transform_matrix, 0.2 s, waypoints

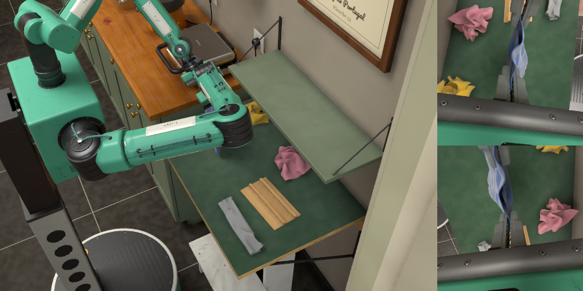R 572 -22 284, 24 13 -96, 97 0 25, 3. L 574 65 279, 20 -58 -79, -97 0 -24, 3. Base. Camera 25 -1251 1504, 28 63 -72, 89 -45 -5
right matrix: -0.036 0.969 0.243 0.572 0.991 0.003 0.134 -0.022 0.129 0.246 -0.961 0.284; gripper: 0.003
left matrix: -0.138 -0.970 0.202 0.574 -0.817 -0.003 -0.576 0.065 0.559 -0.245 -0.792 0.279; gripper: 0.003
base: 0.000 0.000 0.000

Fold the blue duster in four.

right matrix: -0.044 0.950 0.308 0.585 0.990 0.001 0.138 -0.010 0.131 0.311 -0.941 0.275
left matrix: -0.171 -0.951 0.257 0.586 -0.819 -0.008 -0.574 0.078 0.548 -0.309 -0.777 0.270; gripper: 0.000
